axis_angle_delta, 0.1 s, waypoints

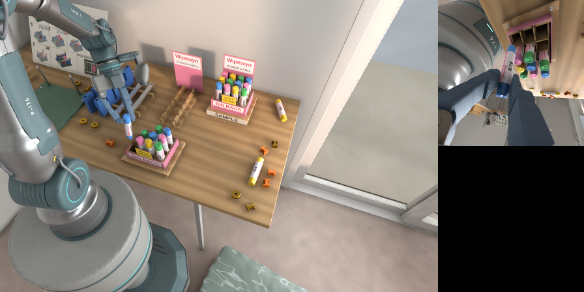R 320 -15 204, -38 -41 -83, 80 -60 -7, 22. Base. Camera -124 -458 827, 57 18 -80, 33 -94 2

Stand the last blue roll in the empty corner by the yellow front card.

position: 0.3 2.4 -3.1; rotation: -0.85 0.20 0.49 14.4; gripper: 2.0
base: 0.1 0.0 0.0
